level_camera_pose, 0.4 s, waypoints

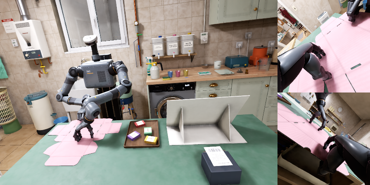R -511 620 1092, -5 91 -41, -8 -41 -91, 26, tips 17 17 107, 27 76 109, 6 44 75, -13 40 67. L -416 594 860, 3 100 0, 100 -3 -4, 64, tips 17 -6 124, 27 -87 125, 6 -87 124, -16 -87 121. Base. Camera 614, -4 35 94, 99 10 0
R372655523495591459492459409026t500500500i500500500m500500500r500500500 L396648465503600500600497496064t500500500i500500500m500500500r500500500 B500500500

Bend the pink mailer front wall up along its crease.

R372648522496593464492464407026i500499499 L396651465504600500600496496067i500499500m500497501
